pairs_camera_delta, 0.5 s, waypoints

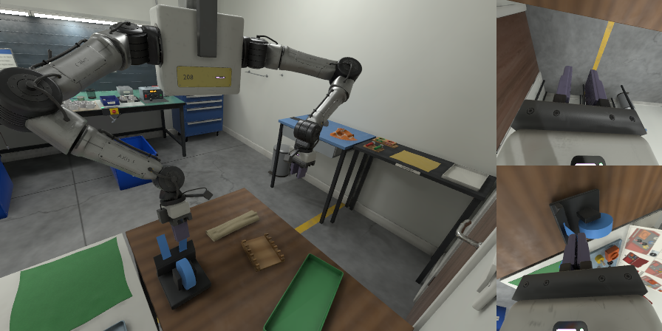R -195 203 651, 17 97 17, 60 4 -80, 1. L 198 28 884, -8 87 48, -59 -43 68, 25. Base. Camera 644, 8 -87 -48

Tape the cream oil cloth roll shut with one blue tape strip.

R: position x=+16 y=-14 z=-28 rotation rx=+6.9 ry=-2.0 rz=+4.7 grip=-1 | L: position x=+0 y=+0 z=+0 | base forward=+0 left=+0 turn_left=+0.0
